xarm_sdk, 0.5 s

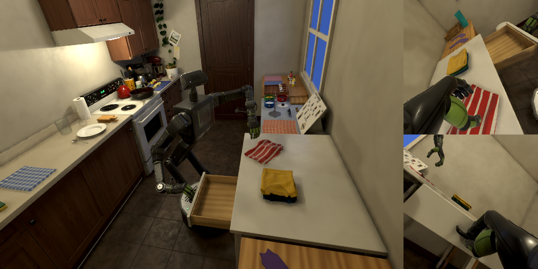R 211 -384 748, 74 27 -62, 58 21 79, 0, tips 15 36 124, 20 50 125, 4 51 124, -13 52 122, -28 50 109. L 410 129 974, -1 1 -100, -59 81 1, 51, tips 15 -14 125, 21 -80 125, 3 -81 126, -13 -81 122, -28 -83 110. Base. Camera 947 -1165 1795, -53 69 -49, 82 55 -11
right.set_servo_cartesian([211.0, -383.9, 748.3, 128.1, 0.3, 110.0])
right.set_gripper_position(0)
right.move_thumb(14.6, 36.5, 123.8)
right.move_index(20.4, 50.1, 125.1)
right.move_middle(4.4, 50.7, 124.2)
right.move_ring(-13.4, 52.0, 121.7)
right.move_little(-27.9, 49.9, 109.2)
left.set_servo_cartesian([410.3, 129.2, 973.6, 179.5, -0.2, -144.0])
left.set_gripper_position(453)
left.move_thumb(14.7, -14.0, 124.8)
left.move_index(21.3, -79.6, 125.5)
left.move_middle(3.5, -80.7, 125.7)
left.move_ring(-12.9, -80.9, 121.9)
left.move_little(-27.6, -83.2, 109.5)
base.move(0.0, 0.0, 0.0)

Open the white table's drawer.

right.set_servo_cartesian([201.3, -386.9, 751.5, 128.0, -0.1, 109.8])
right.move_thumb(19.4, 69.3, 107.9)
right.move_index(19.1, 35.0, 118.3)
right.move_middle(4.6, 45.8, 121.7)
right.move_ring(-12.5, 47.9, 119.7)
right.move_little(-25.8, 46.7, 107.7)
left.set_servo_cartesian([410.1, 129.5, 973.7, 179.5, -0.1, -144.0])
left.set_gripper_position(452)
left.move_thumb(14.7, -13.7, 124.8)
left.move_index(21.3, -79.5, 125.5)
left.move_middle(3.5, -80.9, 125.7)
left.move_ring(-12.9, -80.3, 122.0)
left.move_little(-27.5, -83.2, 109.5)
